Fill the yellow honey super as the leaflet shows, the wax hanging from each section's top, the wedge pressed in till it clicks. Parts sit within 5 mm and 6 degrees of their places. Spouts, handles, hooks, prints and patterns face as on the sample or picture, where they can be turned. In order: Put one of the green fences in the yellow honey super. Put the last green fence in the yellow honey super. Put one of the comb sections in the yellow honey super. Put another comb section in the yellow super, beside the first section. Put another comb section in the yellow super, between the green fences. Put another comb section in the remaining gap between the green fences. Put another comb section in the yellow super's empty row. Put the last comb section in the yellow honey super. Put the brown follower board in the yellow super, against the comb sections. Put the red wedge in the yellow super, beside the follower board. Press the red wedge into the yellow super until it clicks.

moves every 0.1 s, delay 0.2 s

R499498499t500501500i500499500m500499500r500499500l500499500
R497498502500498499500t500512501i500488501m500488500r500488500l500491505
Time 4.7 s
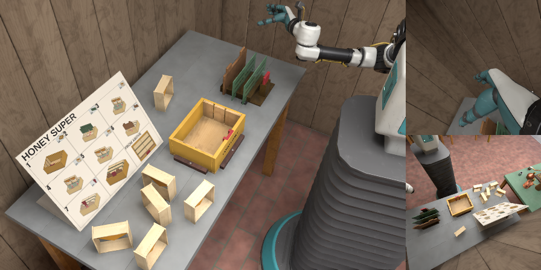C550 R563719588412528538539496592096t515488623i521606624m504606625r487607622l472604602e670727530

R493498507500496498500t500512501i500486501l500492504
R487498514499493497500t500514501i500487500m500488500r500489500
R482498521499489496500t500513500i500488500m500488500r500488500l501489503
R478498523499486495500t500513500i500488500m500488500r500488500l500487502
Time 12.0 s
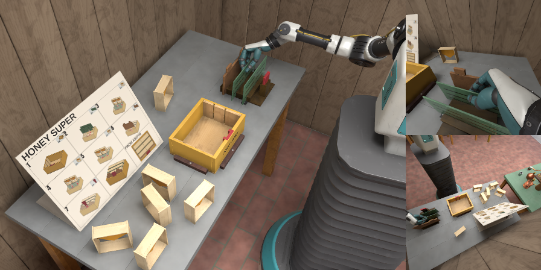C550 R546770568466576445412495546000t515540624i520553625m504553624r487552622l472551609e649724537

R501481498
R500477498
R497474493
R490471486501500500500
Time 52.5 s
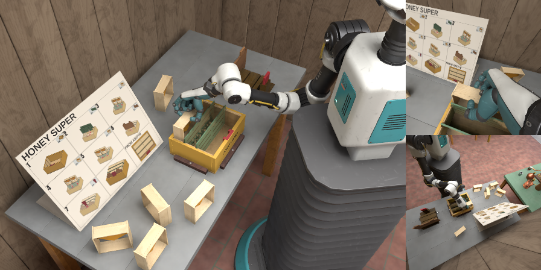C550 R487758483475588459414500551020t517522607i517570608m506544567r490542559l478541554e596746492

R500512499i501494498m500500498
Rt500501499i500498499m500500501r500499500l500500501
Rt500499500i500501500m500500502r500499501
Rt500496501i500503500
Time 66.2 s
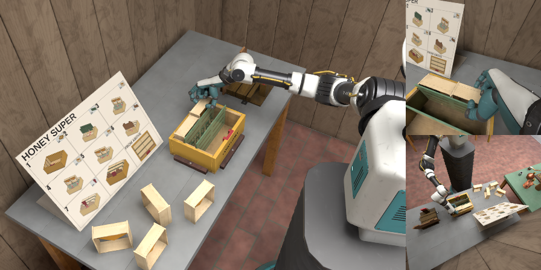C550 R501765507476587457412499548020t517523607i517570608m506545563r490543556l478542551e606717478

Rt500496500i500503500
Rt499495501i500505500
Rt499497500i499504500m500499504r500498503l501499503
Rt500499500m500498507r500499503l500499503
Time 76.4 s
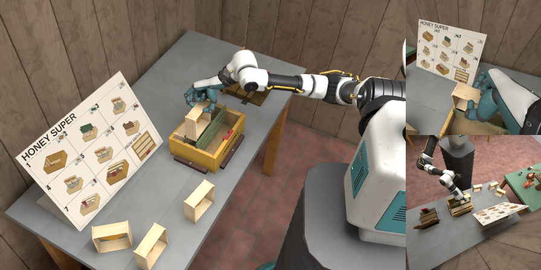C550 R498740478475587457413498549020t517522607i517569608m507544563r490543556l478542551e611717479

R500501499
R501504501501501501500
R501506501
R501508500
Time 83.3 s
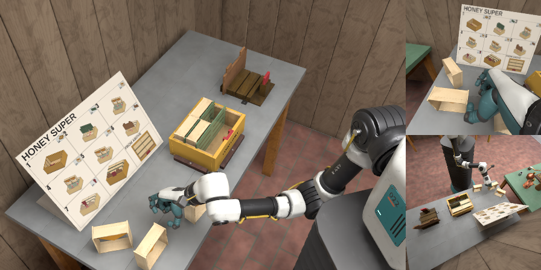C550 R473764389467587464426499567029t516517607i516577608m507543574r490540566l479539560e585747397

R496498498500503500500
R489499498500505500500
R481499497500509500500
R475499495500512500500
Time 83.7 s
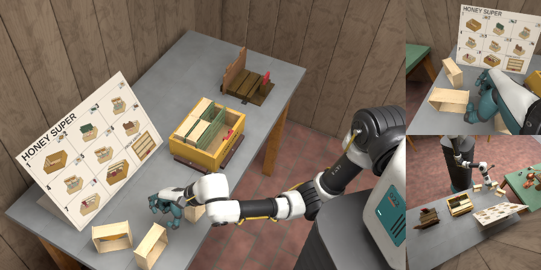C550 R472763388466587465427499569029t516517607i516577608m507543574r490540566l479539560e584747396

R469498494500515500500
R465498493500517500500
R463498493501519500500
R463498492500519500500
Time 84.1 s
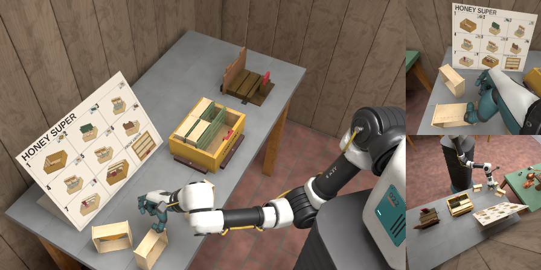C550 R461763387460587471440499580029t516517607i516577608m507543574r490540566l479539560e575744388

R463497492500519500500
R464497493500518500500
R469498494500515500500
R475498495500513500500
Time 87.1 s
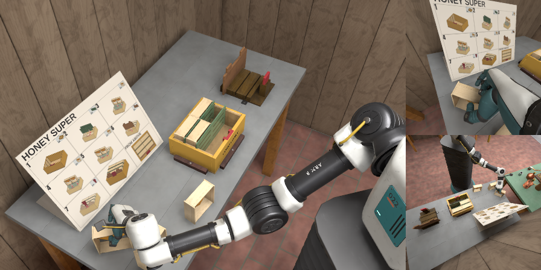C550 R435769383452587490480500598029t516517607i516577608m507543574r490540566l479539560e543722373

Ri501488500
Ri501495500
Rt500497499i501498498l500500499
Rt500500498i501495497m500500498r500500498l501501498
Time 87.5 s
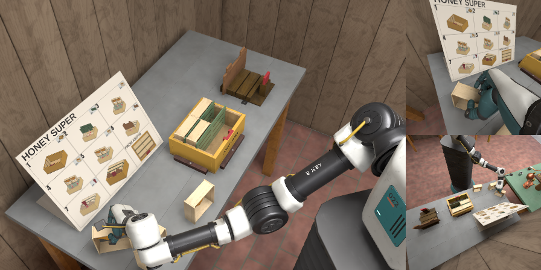C550 R435769383452587490480500598019t517523608i517570609m507543574r490540566l479539560e543722373

Rt500503497i501494496m500500497r500500497l501500497
Ri500495498m500500497r500500497l501500497
Rt500506498i501493498m500500497r500500497
Ri501492498m500500497r500500497l501500497
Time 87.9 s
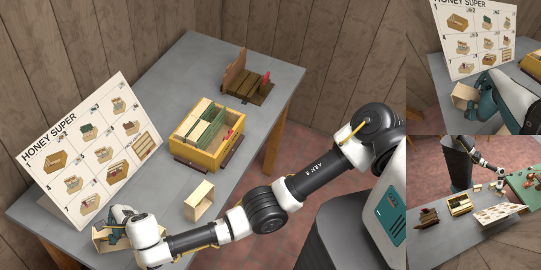C550 R435769383453587490480500598019t517522607i517569607m507543571r490540564l479539558e543722373

Rm500500497r500500497
Rm500500497r500500497l500500498
R501495500m500500497r500501497l500500498
R501487500
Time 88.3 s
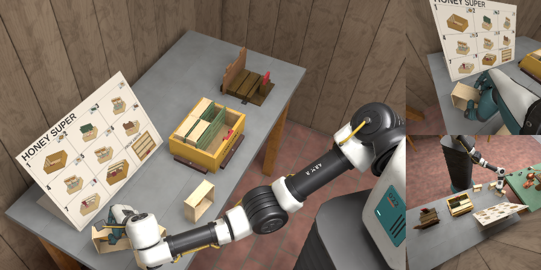C550 R435769383452587490480500598019t518522607i517569608m507543568r490540560l479539554e543722373

R503480507500497500500t499506498m500500497r500501498l500501498
R507477518500494500500
R511479533501489500500
R514480545501485500500m500502499r499501499l500501499
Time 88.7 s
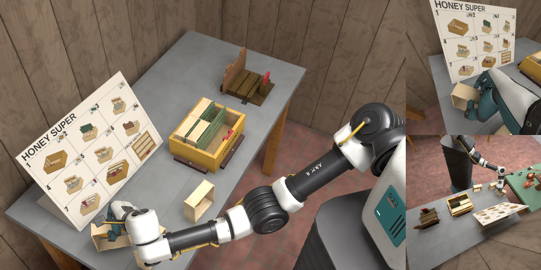C550 R435765384453587489477500597019t517522607i517569608m507543564r490541557l479540552e543723374

R516481552500483500500
R516481553500482501500
R515481552500482501500r500502499l500501500
R516480553501481501500
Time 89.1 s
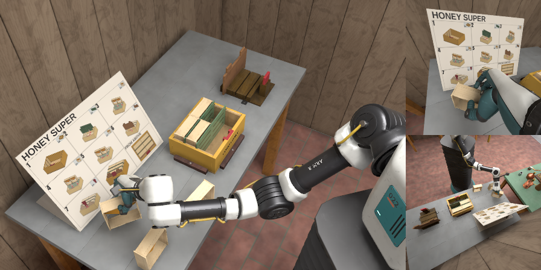C550 R441758402456588480459500591020t517522607i517569608m507545563r490542556l478541551e551731388

R516480552500481500500
R516481552500482500500
R516481552500482500500
R516481552500482501500
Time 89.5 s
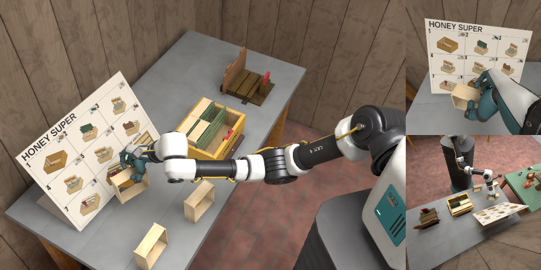C550 R447751423462587470436499577020t517522607i517569608m507545563r490543556l478542551e558733415

R516481553500481501500
R516481552499482500500
R515481550499483500500
R514482547500484500500
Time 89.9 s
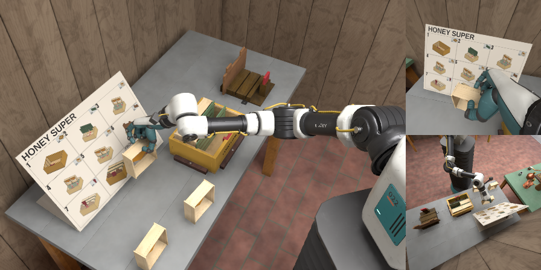C550 R453744444470587462419498559020t517522607i517569608m507545563r490543556l478542551e567719445

R511484539500486500500
R509487530500489500500
R506491519499493500500
R504495508
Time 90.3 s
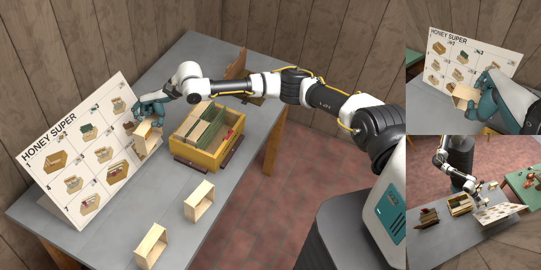C550 R458738462479587456409498541020t517522607i517569608m507545563r490543556l478542551e572698462

R502497501500499500500
hold
hold
B499500500
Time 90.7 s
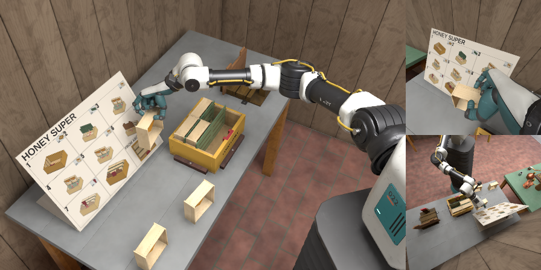C550 R459737466481587454407498536020t517522607i517569608m507545563r490543556l478542551e571693464

B493498496
B481496490
B468494483
B457493477
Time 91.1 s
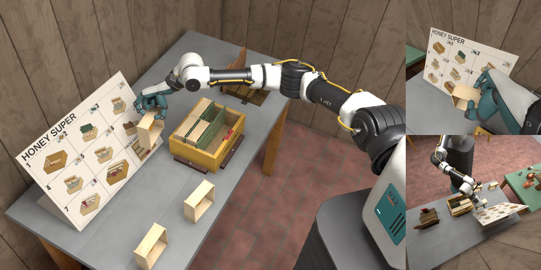C550 R460737467481587455407499537020t517522607i517569608m507545563r490543556l478542551e573693464

B451492473
B448491472
B451492474
B458493477
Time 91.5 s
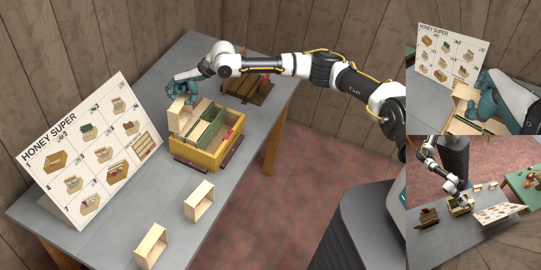C550 R487737486477587456410498543020t517522607i517569608m507545563r490543556l478542551e596692475

B468495483
B481497490
hold
hold
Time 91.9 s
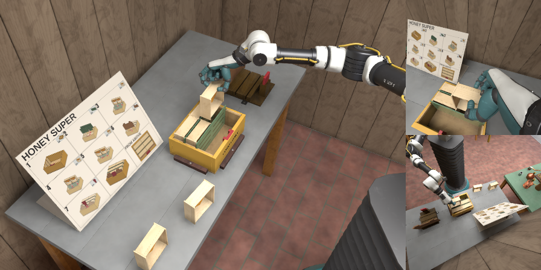C550 R512737500474587458413498549020t517522607i517569608m507545563r490543556l478542551e620693482

hold
hold
hold
hold
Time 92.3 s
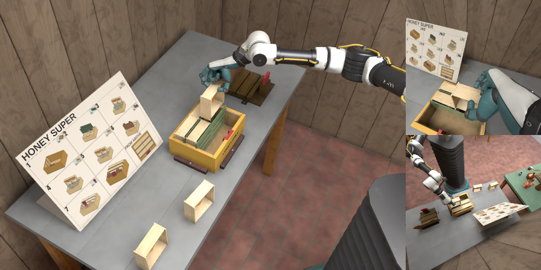C550 R511737500475587458413498549020t517522607i517569608m507545563r490543556l478542551e622694483

hold
hold
hold
R500504498
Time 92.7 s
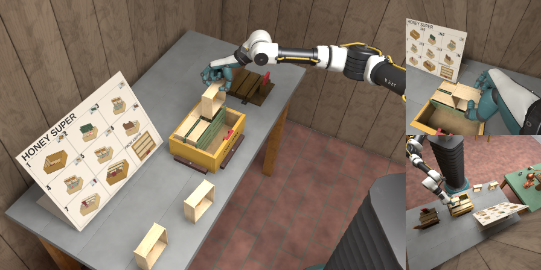C550 R512737501474587458413498549020t517522607i517569608m507545563r490543556l478542551e623693483

R501508498
R501507498
hold
hold
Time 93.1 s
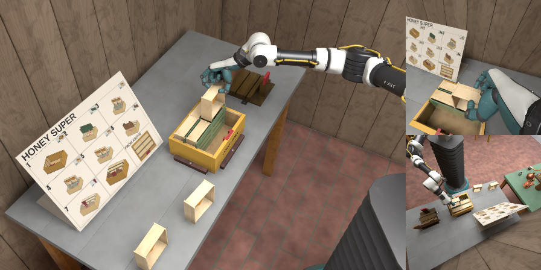C550 R512740501475587458413498549020t517522607i517569608m507545563r490543556l478542551e623695482

hold
hold
hold
hold
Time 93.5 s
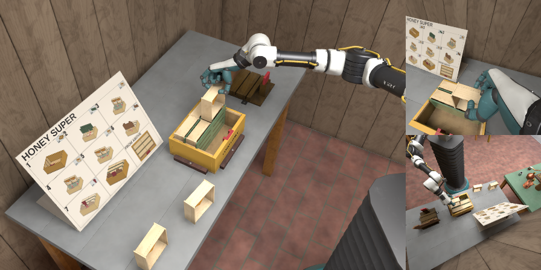C550 R512740500475587458413498549020t517522607i517569608m507545563r490543556l478542551e622695482

R502498501499500500500
R502499503498501501500
R501502502
R501505500
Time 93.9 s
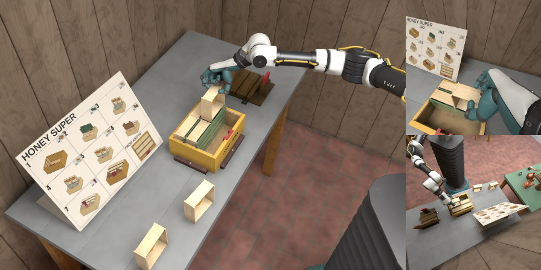C550 R512740501475587457413499549020t517522607i517569608m507545563r490543556l478542551e622695482

R501506499
R501504499
R501502499
hold
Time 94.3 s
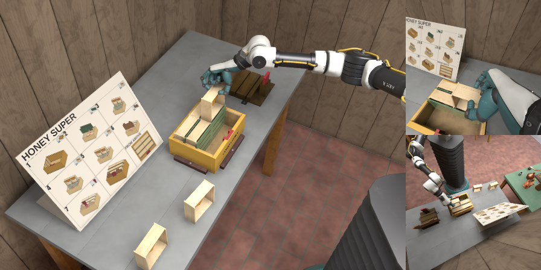C550 R512742502473586456413498550020t517522607i517569608m507545563r490543556l478542551e622697481

hold
hold
R501502497
R500506496
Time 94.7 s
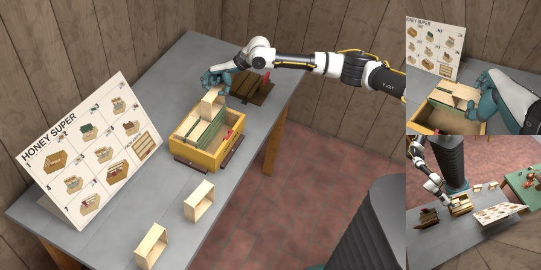C550 R512743502473586456413498550020t517522607i517569608m507545563r490543556l478542551e622698481

R500509496
R500508498
R501508498
R501506499500500500500
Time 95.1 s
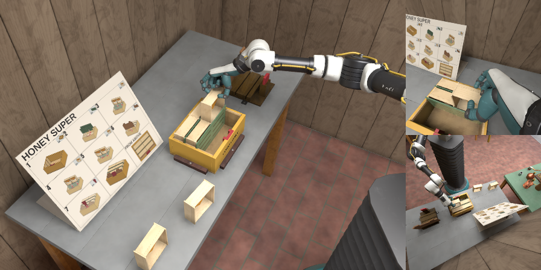C550 R511746501474586456413499550020t517522607i517569608m507545563r490543556l478542551e621700480

R501503499
hold
hold
R502498498
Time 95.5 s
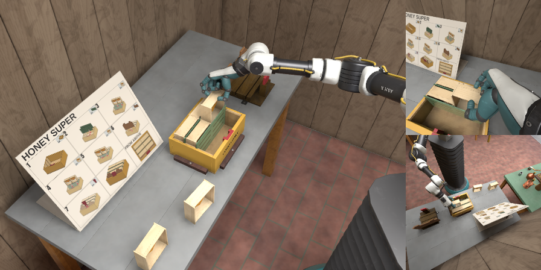C550 R511749501474586456413499550020t517522607i517569608m507545563r490543556l478542551e620702478

hold
hold
R501505499
R501513499
R501523498
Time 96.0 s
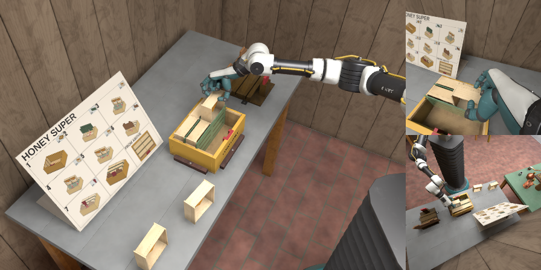C550 R511749501474586456413499550020t517522607i517569608m507545563r490543556l478542551e621702479

R501527499
R500526498
R501522498
R501516498
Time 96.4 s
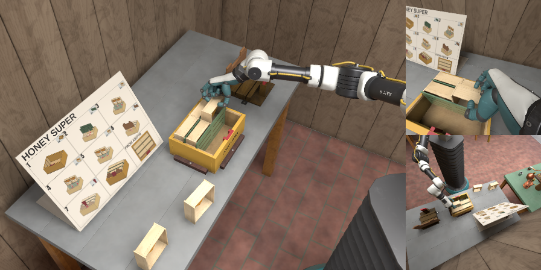C550 R511758501474586456413499550020t517522607i517569608m507545563r490543556l478542551e618707475

R501511499t500504498i501494498
R501505499500500500500t500502499i500498499
Rt500499500i500501500
Rt500496500i500503500
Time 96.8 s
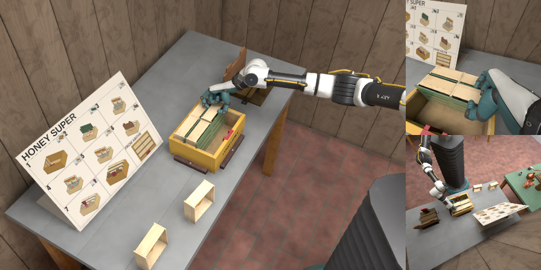C550 R511766501474586456413499550020t517522607i517569608m507545563r490543556l478542551e616711472

Rt497494501i499505500
Rt499497500i499505500m500499503r500499502l500499501
Rm500499504
Rt501500499l500500501
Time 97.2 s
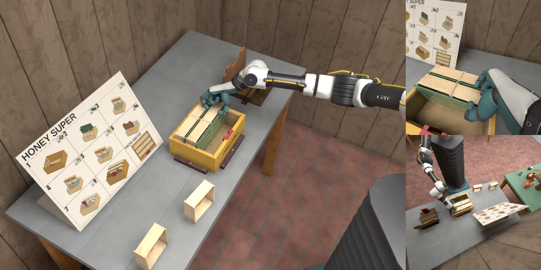C550 R511766501474586456413499550025t516519607i517572608m507545563r490543556l478542551e615711471

R501498498r500500502l501500501
Rm500500502l501500501
Rm500500503r500500502l500500502
Rr500500502l500500502
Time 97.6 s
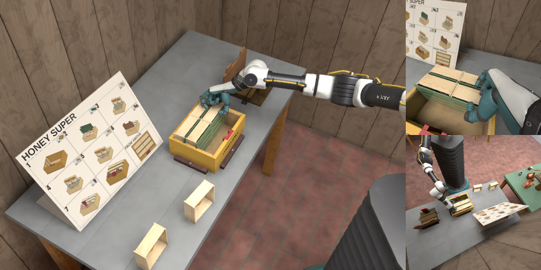C550 R511766501474586456413499550027t517518607i516575608m507544566r490542558l478541552e615711471

Ri500500499m500499503
Rt499501500m500499503r500500502l501498503
R501494497m500500504l501498503
R500489494r500500502
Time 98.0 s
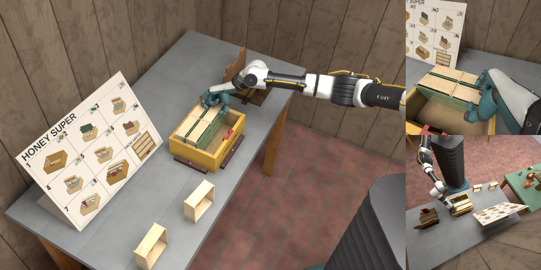C550 R511766501474586456413499550027t517518606i516575608m507544570r490542560l478541554e615711471

R499488485t500498500i500502500r500500502l500500502
R497491471500501500500
R496496458500502499500r500499501l500500502
R494498448501503499500r500499501
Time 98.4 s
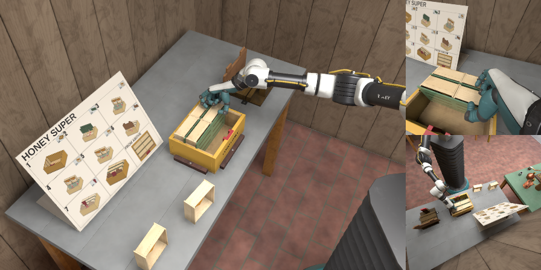C550 R511764499474586456413499550026t516519607i516576607m507544574r490542563l479539558e617710472

R493498444501503500500r500499501
R493498443r500499501
R493498443500502500500r500499501
R493499443500503499500r500499501
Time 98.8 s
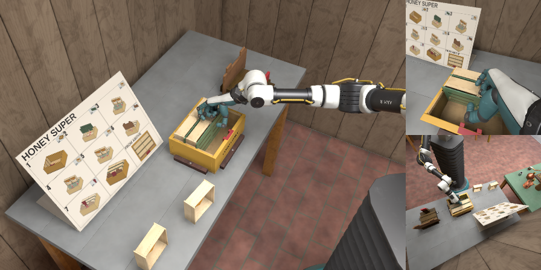C550 R509763480473587458415499552029t516517607i516577607m507544574r490541564l478539559e622718468

R492498442
R492498442500502500500
R493499443501502500500
R493499443501503500500
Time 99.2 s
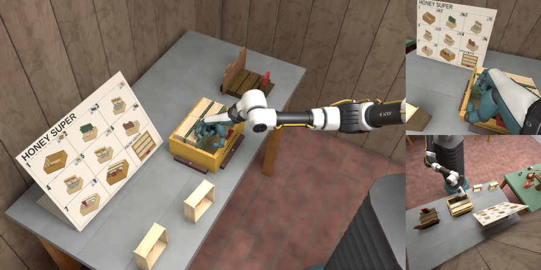C550 R506763458472587459417500555029t516517607i516577607m507544574r490540566l478539560e621729456

R493498444500503499500
R492498444500502499500
R493498448500502499500
R495499455
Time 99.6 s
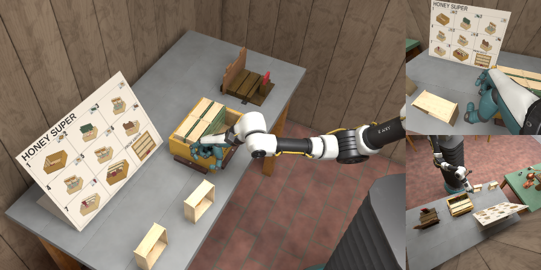C550 R503763435471587460419499559029t516517607i516577607m507544574r490540566l478539560e616739435

R496499465500501500500
R498501475501501500500
R499501485
hold
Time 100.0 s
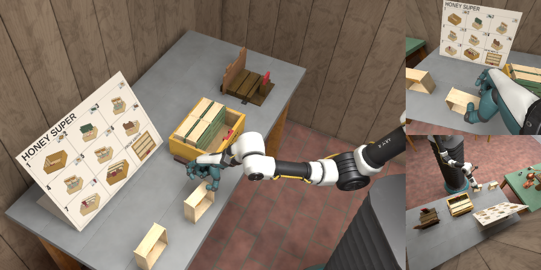C550 R500763417471587461420500560029t516517607i516577607m507544574r490540566l478539560e612742416

hold
hold
hold
hold
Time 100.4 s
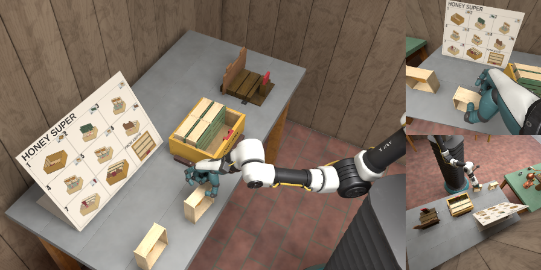C550 R500764414471588462421500561029t516517607i516577607m507544574r490540566l478539560e612742412

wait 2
R501505499
R501511499
R502514499499500500500
R501511499
R501506500
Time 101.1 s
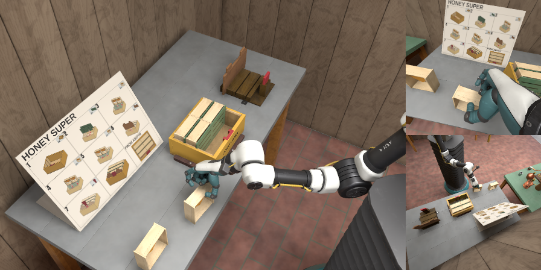C550 R500766414471588462421500561029t516517607i516577607m507544574r490540566l478539560e612743412

hold
hold
R501499499t501505500i501494500
Rt501512500i501488500
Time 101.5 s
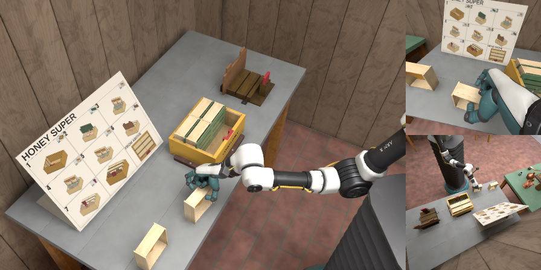C550 R500770414471587461421500561029t516517607i516577607m507544574r490540566l478539560e613743412

Ri501488500
Ri501495500
R501499499t500498499i501498499
Rt500500497i501496497m500500498r500500498l501500498
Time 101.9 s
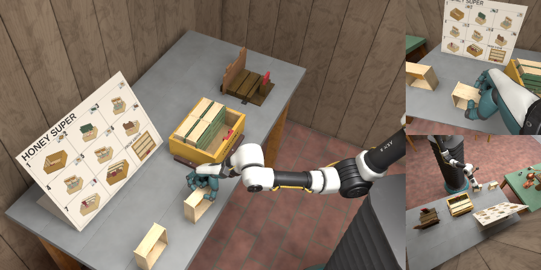C550 R500769414470587461421500561019t517523608i517570609m507544574r490540566l478539560e613743412

Rt500503498i501494497m500500497r500500497
Rt500503499i500496499m500500497r500500497l501500497
Rt500506498i501494498m500500497r500500497
Rt499505498i500494498m500500497r500500497l501500497
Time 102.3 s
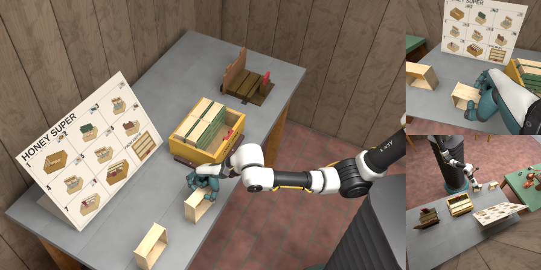C550 R500770414471587461421500561020t517522607i518569607m507544571r490540563l479539558e613743412

Rt499503499i500496499m500500497r500500497
Rt499502499m500500497l500501498
Rr500501499
R501498499
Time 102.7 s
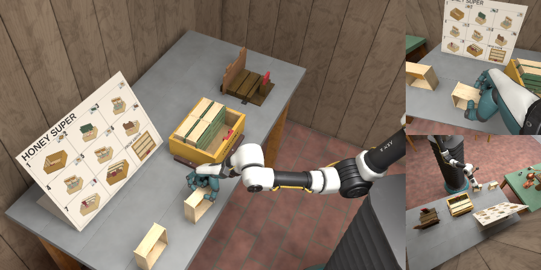C550 R500769414471587461421500561020t517522607i517569608m507544568r490540560l479539555e613743412

R500491499r499502500l500501500
R500482499
R500469499
R501461500
R502452505
